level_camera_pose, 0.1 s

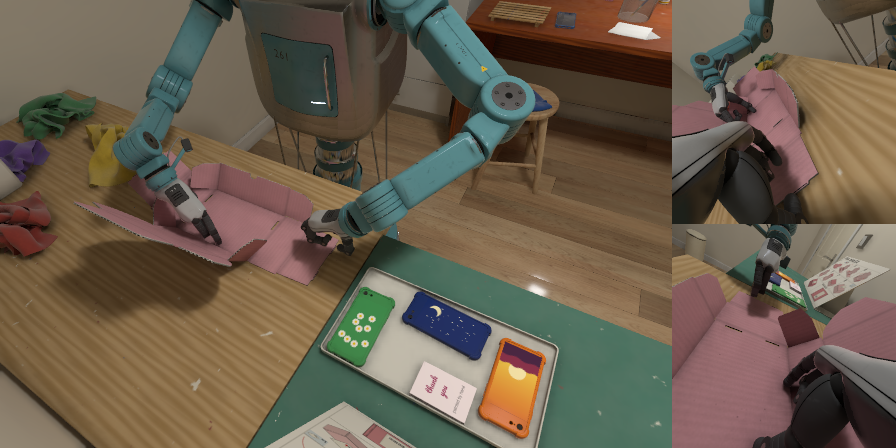R -329 648 574, 13 99 10, 59 1 -80, 47, tips 15 5 123, 15 89 124, 6 43 74. L -59 650 510, -8 100 3, 91 9 -41, 25, tips 16 -19 106, 17 -74 108, 7 -43 74. Base. Camera 664, -5 75 66, 100 6 0
R418662393513599510559501420047t500500500i500500500m500500500 L485663378492600503591509459025t500500500i500500500m500500500 B500500500

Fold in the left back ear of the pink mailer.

R418667394514598510559500420049t498500500i500503500 L484666378492600503591509459025
